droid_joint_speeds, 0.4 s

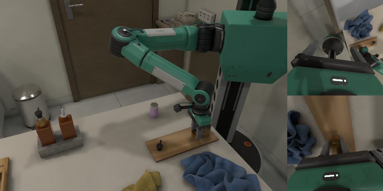R joints 107 58 -122 131 -95 70 -41, 426 -257 46, 0 1 -100, -92 -38 -1, 34. L joints 122 20 -96 84 -61 98 -115, 573 45 374, 0 0 -100, 0 -100 0, 110. Torso joints 563. Base. Camera 1118 -375 740, -79 -12 -60, -14 99 -1

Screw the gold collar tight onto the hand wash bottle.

[0.45, 0.37, 0.10, -0.03, 0.44, 0.38, -0.53, 0.78, 0.00, -0.01, 0.00, -0.01, 0.00, 0.00, 0.00, 0.00, -0.001, 0.000, 0.000, 0.000]
